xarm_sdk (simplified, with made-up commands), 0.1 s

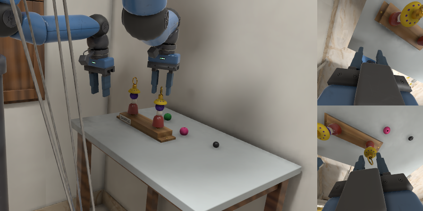R 453 100 158, 0 0 -100, 59 -81 0, 36. L 332 281 120, 11 4 -99, 32 -95 0, 41. Base. Camera -229 -681 411, 63 73 -28, 77 -63 9
right.set_servo_cartesian([453.3, 100.0, 157.7, 180.0, 0.0, 36.0])
right.set_gripper_position(330)
left.set_servo_cartesian([332.3, 280.9, 120.1, 179.8, -6.9, 18.5])
left.set_gripper_position(369)
base.move(0.0, 0.0, 0.0)

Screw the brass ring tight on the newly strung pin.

right.set_servo_cartesian([452.5, 100.2, 157.4, 180.0, 0.0, 65.0])
left.set_servo_cartesian([332.2, 280.9, 120.1, 179.8, -6.9, 18.5])
